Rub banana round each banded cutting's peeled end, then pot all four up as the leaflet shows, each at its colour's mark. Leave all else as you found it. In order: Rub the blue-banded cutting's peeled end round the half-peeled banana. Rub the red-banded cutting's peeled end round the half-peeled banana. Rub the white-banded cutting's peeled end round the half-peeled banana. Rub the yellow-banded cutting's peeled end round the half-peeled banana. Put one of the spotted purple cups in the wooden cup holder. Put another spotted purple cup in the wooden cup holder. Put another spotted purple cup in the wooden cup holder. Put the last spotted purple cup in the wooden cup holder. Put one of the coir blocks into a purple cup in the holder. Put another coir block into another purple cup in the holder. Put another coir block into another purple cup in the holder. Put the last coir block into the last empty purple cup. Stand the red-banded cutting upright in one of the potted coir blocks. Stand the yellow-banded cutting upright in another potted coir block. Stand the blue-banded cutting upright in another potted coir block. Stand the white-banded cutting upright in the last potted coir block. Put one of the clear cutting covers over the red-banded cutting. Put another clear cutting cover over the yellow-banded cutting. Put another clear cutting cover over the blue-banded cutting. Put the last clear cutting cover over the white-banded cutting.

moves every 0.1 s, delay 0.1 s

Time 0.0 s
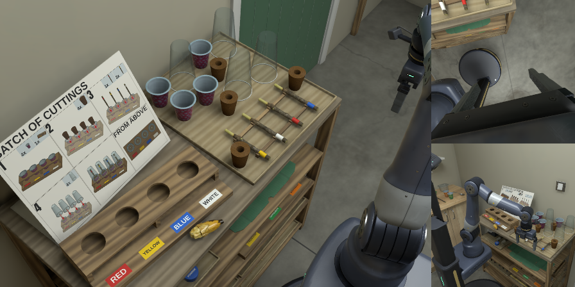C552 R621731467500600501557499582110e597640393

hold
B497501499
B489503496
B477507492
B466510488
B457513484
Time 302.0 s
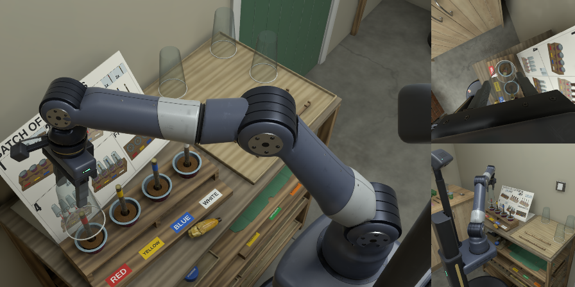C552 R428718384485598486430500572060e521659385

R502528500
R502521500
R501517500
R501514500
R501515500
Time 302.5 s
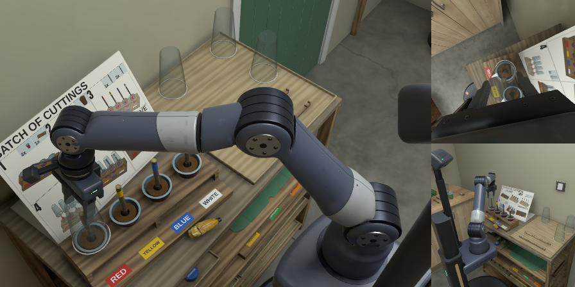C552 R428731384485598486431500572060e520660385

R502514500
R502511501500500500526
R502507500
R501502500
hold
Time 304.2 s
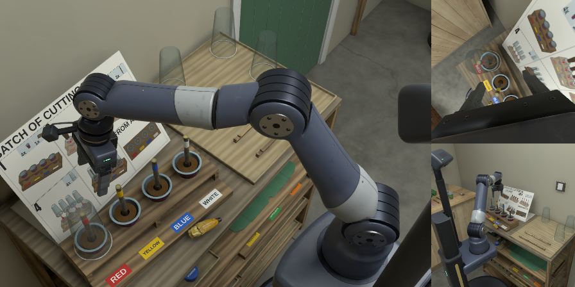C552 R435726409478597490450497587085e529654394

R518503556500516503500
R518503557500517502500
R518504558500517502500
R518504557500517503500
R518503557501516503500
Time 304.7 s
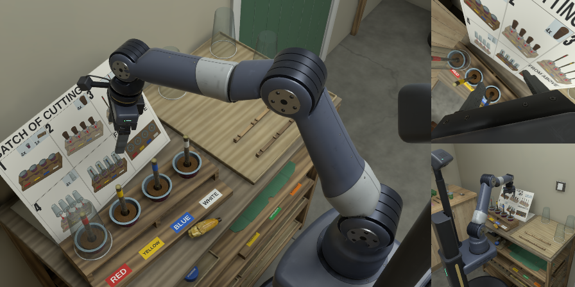C552 R444728440471596497479497598085e535653405

R518503557501516503500
R518503556500516503500
R518503556500517503500
R518503558500517502500
R518503556500516502500
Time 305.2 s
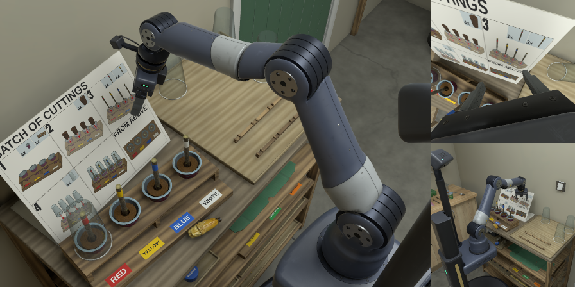C552 R454730471467594507511497599085e537656417

R518504556501516503500
R518504556501517503500
R518503556500517503500
R518503557500516503500
R518503556501516502500
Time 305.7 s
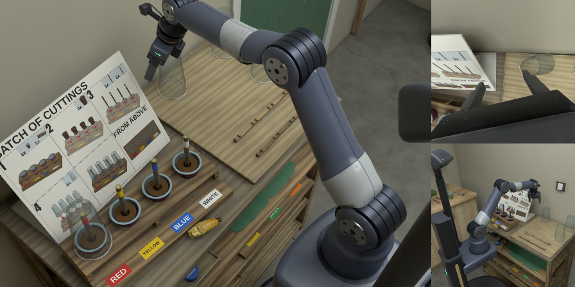C552 R463733502466592517541498591085e538666431

R517504552501515502500
R513509538500511502500
R508513522500507502500
R504509508501503501500
hold
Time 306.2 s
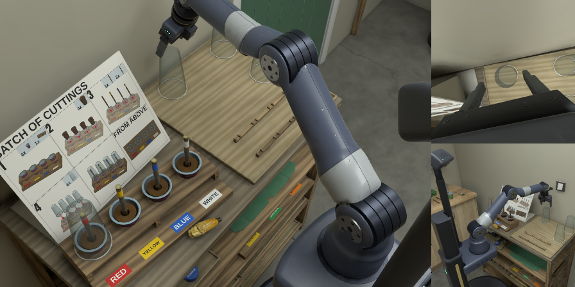C552 R470738523467591524559500581085e538675440

hold
R500499499
hold
hold
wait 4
R500499498
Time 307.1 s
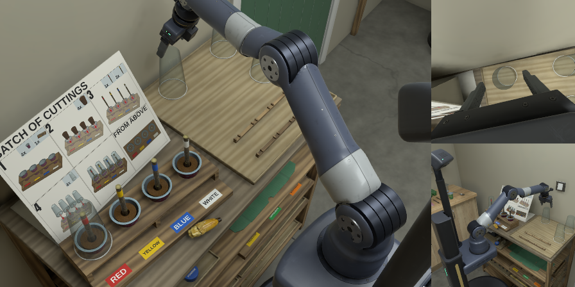C552 R470738523467591524559500581085e538675440

hold
hold
hold
R500509501
R498518502
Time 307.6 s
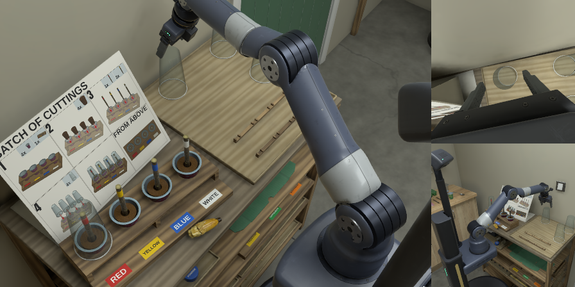C552 R469739523467591524559500581085e537675440

R497522502
R498520501
R499516501
R499512501
R499508501
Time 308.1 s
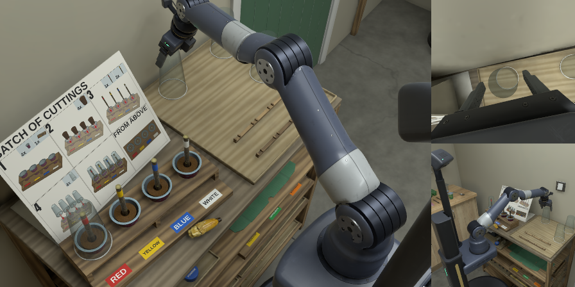C552 R468749524467591524559500581085e536679443

R500505500
R500502500
hold
hold
R501499499500500500474
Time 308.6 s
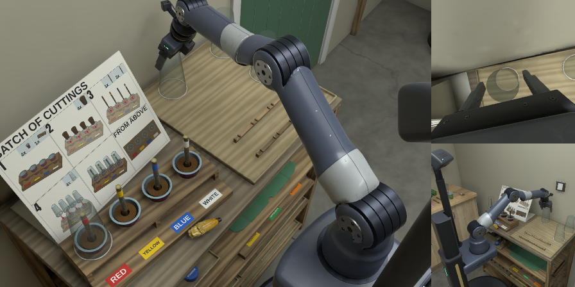C552 R467751524467591524559500581085e535680443

hold
hold
hold
hold
hold
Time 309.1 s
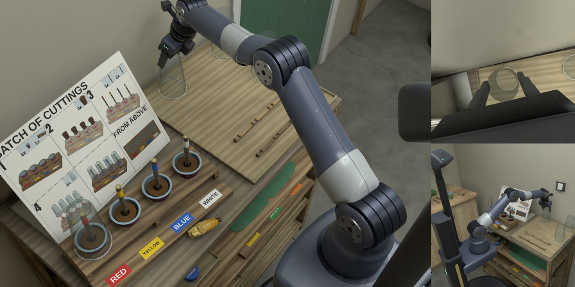C552 R467751524467591524559500581062e535680443

hold
hold
R502485497
R504470492500499500500
R508460479500496500500
R512458467500494500500
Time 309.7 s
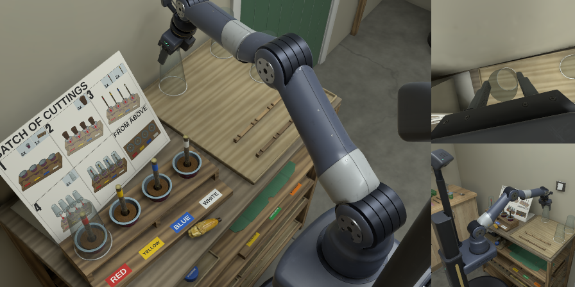C552 R468743522467591524558500582060e538673439

R515457459500493500500
R516459457500492500500
R516459456500492500500
R515459457499492500500
R512458456499492499500
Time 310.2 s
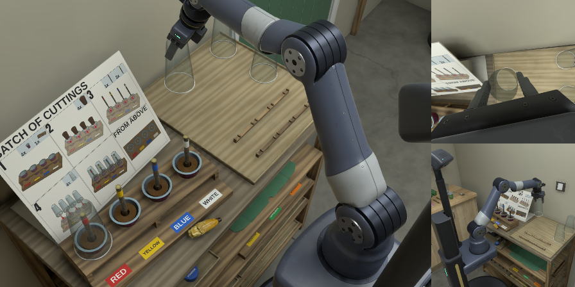C552 R476720500463591520546499589060e550652420

R509459455499492499500
R504462452499491500500
R500465448500490500500
R495472447500491500500
R491476445499491500500
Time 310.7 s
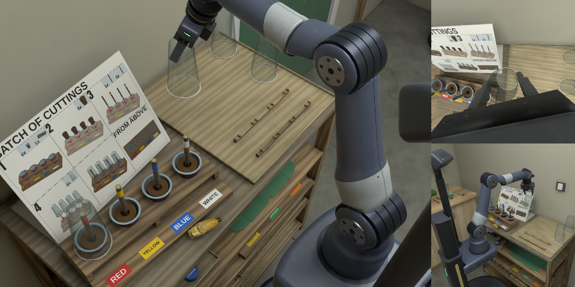C552 R478700474461591514531499595060e559642402

R487481444499491500500
R484486443500491500500
R480491442500491500500
R478494443499491500500
R475497446499491500500
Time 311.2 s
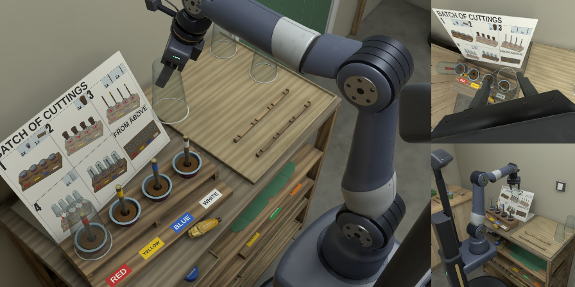C552 R469692443460591507515499599060e563639391

R471499446499492500500
R469500448500492500500
R468500448500492500500
R469500449499492500500
R471501452499493500500
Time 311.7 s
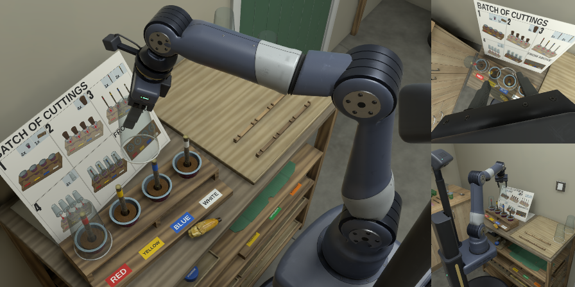C552 R453692414460591501500499600060e556640387

R480509467500495501500
R490516483500497501500
R497512494
hold
hold
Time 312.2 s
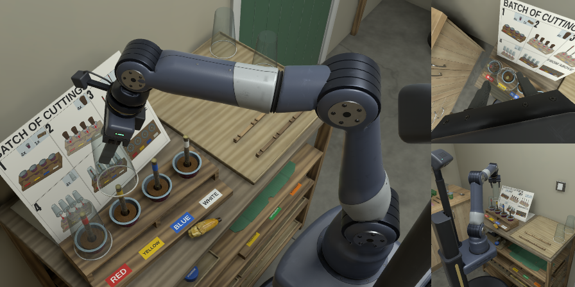C552 R445697401459591498493499600060e552641386

hold
hold
hold
R502500502
hold
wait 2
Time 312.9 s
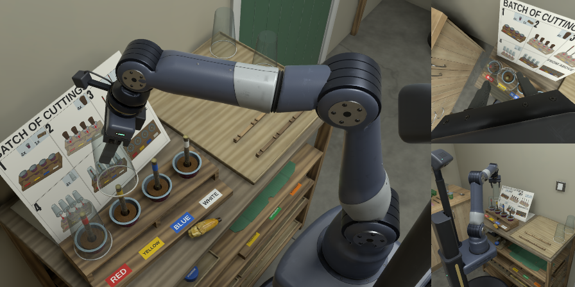C552 R445697402459591498493499600060e552641386

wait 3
R501509500
R500520500
R500531500
R501539500
R501543500
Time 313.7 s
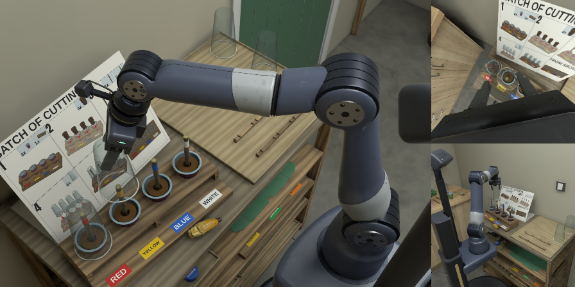C552 R445708402459591498493499600060e550642386

R502543500
R502536500
R502529500
R501522500
R501517501
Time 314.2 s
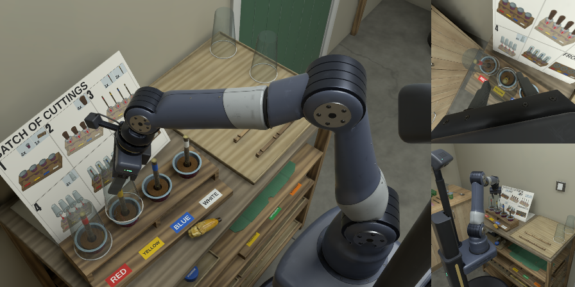C552 R445728402459591498493499600060e546644387

R502515501
R502514500
R502513500
R501511500499500500527
R501507501
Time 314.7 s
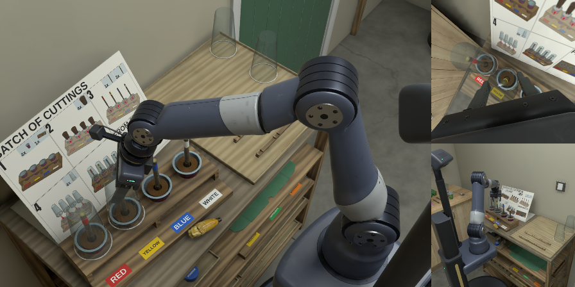C552 R445735402459591498493499600062e543645388

R500501501500500500500
R501499500
R501499500
hold
hold
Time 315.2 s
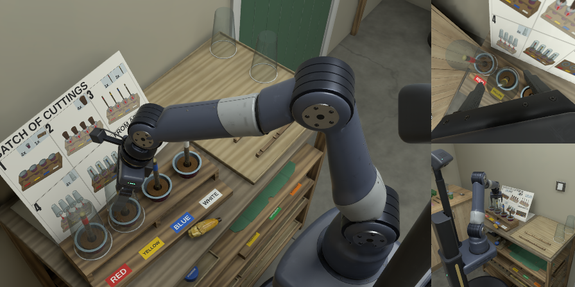C552 R445737402459591497493500600088e543645388

hold
R502484502
R506470506500501500496
R520469518500504499500
R533476530499508498500
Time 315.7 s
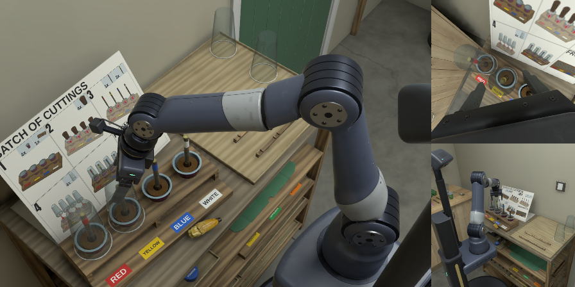C552 R448727405460591499495500600084e548643388

R541487538499510498500
R545496541499510498500
R546500543499511498500
R546500544499511498500
R544500547499511497500
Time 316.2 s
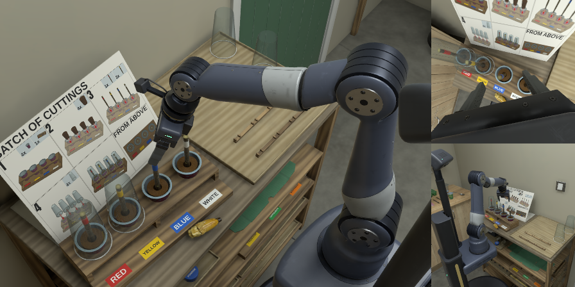C552 R472724428463593504515502599084e563639389

R540500549500511497500
R538500551500512497500
R537500550500512497500
R538500551499512497500
R537499552499511498500
